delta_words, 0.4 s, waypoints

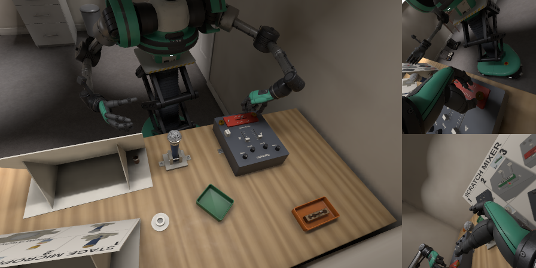R -208 531 554, 99 -16 3, 3 0 -100, 96, tips 15 -12 123, 21 106 124, 4 106 125, -13 107 122, -28 104 102. L 280 621 687, 0 100 -1, 95 0 -32, 34, tips 15 -22 124, 24 -71 125, 6 -71 125, -10 -40 65, -22 -39 59. Base. Camera 744, 6 76 65, 100 -8 0

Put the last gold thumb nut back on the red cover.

R right 0 L left 48 up 1 near 16 ccw 47 open 1t500500500i500500500m500500500r500500501l500500500 B500500500
